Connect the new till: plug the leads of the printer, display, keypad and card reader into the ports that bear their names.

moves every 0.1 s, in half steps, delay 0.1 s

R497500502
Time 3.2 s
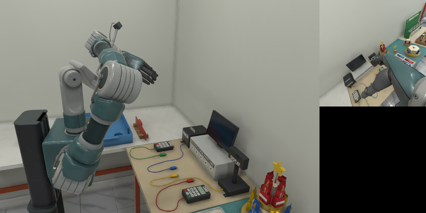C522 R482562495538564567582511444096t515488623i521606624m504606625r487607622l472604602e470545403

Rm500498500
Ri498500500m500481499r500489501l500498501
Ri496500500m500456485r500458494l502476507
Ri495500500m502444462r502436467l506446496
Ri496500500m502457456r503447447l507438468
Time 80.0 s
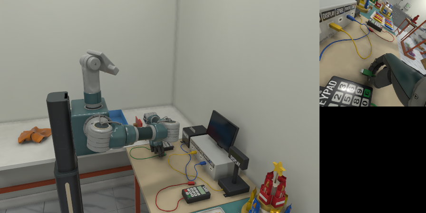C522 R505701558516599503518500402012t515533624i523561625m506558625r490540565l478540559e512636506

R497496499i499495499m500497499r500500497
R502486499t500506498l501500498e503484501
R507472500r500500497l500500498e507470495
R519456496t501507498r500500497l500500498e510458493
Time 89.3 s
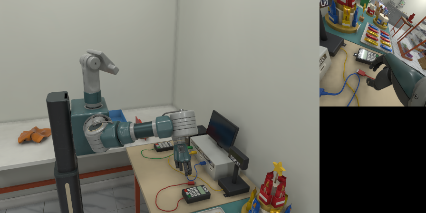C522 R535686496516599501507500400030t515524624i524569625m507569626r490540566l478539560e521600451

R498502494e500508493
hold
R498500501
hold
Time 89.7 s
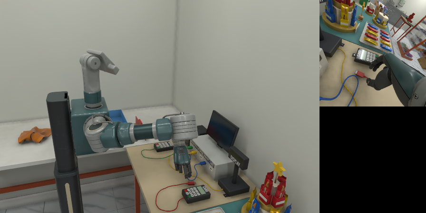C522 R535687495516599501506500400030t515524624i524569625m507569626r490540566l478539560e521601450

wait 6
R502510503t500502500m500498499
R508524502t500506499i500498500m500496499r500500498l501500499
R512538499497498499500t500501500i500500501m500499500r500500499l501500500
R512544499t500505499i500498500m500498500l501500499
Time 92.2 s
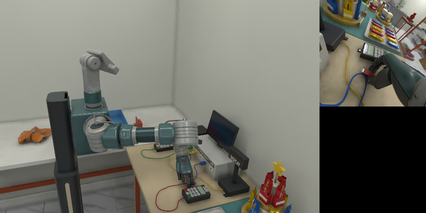C522 R539701495516599500507499400017t515530624i524562625m507561625r490540566l478539560e523610454

Rt500498500i500497500m500495500
Rt500502500m500500499l500500499
Rt501507498i499498499m500499499r500500498l500500498
Rt501513497i499497498m499498498r500500497l501500497
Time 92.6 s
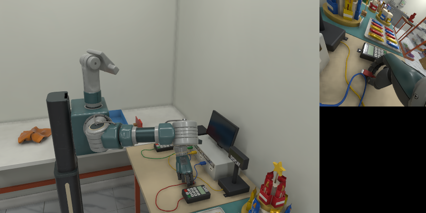C522 R539701495516599500507499400015t515530624i524559626m507559625r490540566l478539559e523610454

Ri499496498m499496498
Ri499494498m500495498r500500497l501501497
Ri499492498m500496499r500500497
Rl501501498
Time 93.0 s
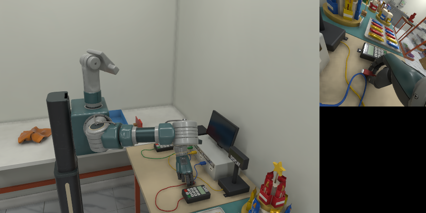C522 R539701495516599500507499400012t515533624i524560625m506558624r490540562l479540556e523610454

Rr500500497l500500498
hold
Rr500501497l500500498
hold
Rr500501498l500501498
hold
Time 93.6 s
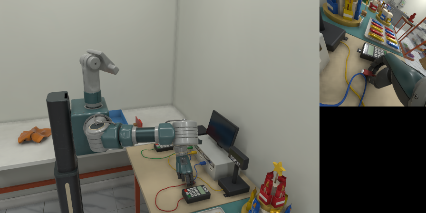C522 R539701495516599500507499400011t515533624i524560626m506558625r490541557l478541552e523610454

Rr500501498
hold
Rt502509497l500501499
R499492503
R498478504
R498460508500494500500
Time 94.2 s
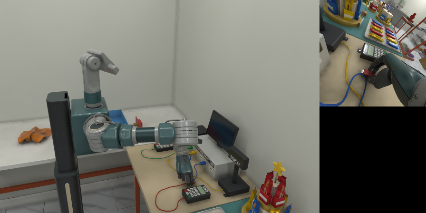C522 R539699495516599500507499400011t515533623i524560626m506558624r490542556l478542551e523608453

R499446516500488500500
R504450527500484500500
R512472538500484500500
R516492537500488500500
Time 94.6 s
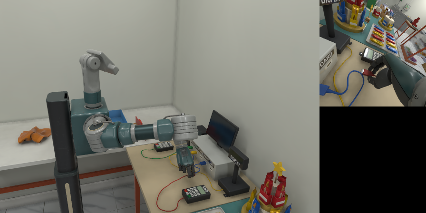C522 R541690500516599502518499402011t515533623i524560626m506558624r490542556l478542551e522603455

R516502523
R512502511
R505500504
R501500502
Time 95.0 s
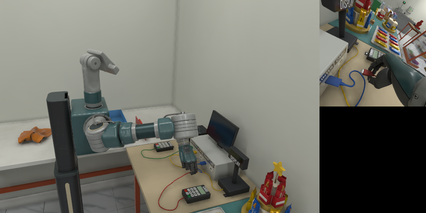C522 R544690504515599503520500402011t515533623i524560626m506558624r490542556l478542551e522604457

hold
hold
hold
R500482500t502509498i498492497m500498499r499501500
R507466500500502500500
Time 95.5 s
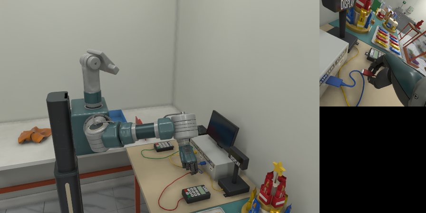C522 R544689503515599503520500402011t515533624i524560626m506558624r490542556l478542551e522603457

R526468506498506501500
R541484513497508502500
R543508516497506502500
R535522515498506501500
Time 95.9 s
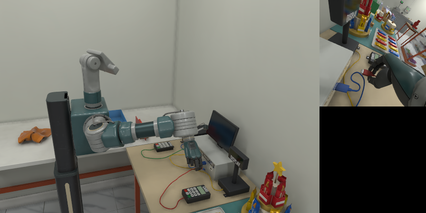C522 R552686505514599501515498401011t515532624i524560625m506557624r490543556l478542551e522603460

R521522510
R512514506499500498500
R504508502
hold
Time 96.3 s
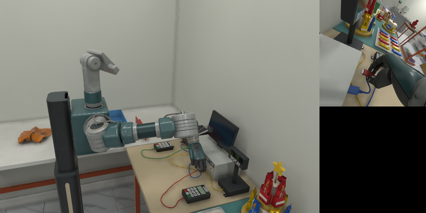C522 R555690507514599500514498401012t515532624i524560625m506557624r490543556l478542551e523606463

R500500500
hold
hold
Rm500499500
hold
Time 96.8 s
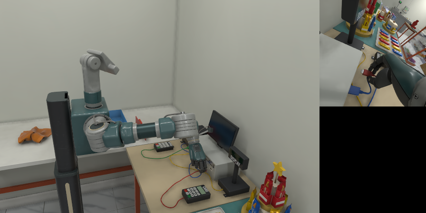C522 R556690507514599500514498401012t515532624i524560625m506557624r490543556l478542551e523606463

hold
hold
R508498504500502500500
R515498507
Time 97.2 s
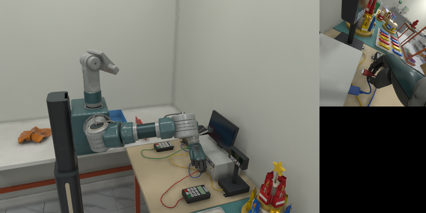C522 R556690507514599500514498401012t515532624i524560625m506558625r490543556l478542551e523606463

R515498507
R511498505
R505498504500500500500
hold
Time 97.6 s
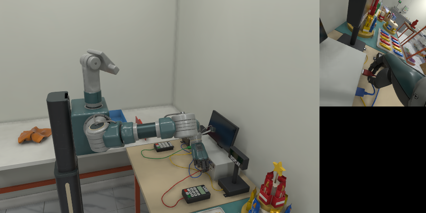C522 R559690508514599500513498401012t515532624i524560625m506558625r490543556l478542551e523607465

hold
hold
R498500501
R501500502498498501500
R504500502
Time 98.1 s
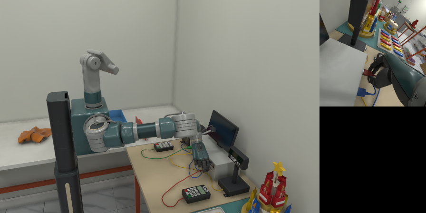C522 R560690508513599499514498401012t515532624i524560625m506558625r490543556l478542551e523607465

R505500504500500500500
R505498504
R504498502
hold
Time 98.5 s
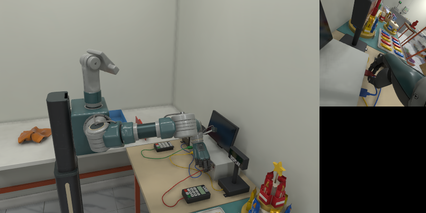C522 R561690508513599499514498401011t514532624i524560625m506558625r490543556l478542551e523608466

Rt504510497i498492497
hold
hold
Rt505515495i498489496m500496498
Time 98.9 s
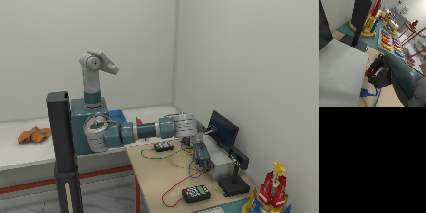C522 R561690508513599499514498401011t514533624i523560625m506558625r490543556l478542551e523608466

R502498503t505517494i498488496m500494498
Rt505518494i498487496
R503498505m500493497
R506498505i498486495
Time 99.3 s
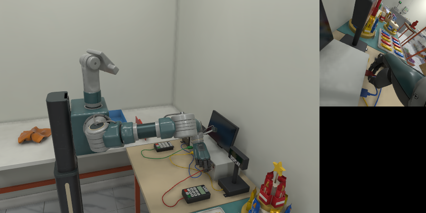C522 R561690508513599499514497401011t514534623i523560626m506558625r490543556l478542551e523608466

R506498505
R506498505
hold
hold
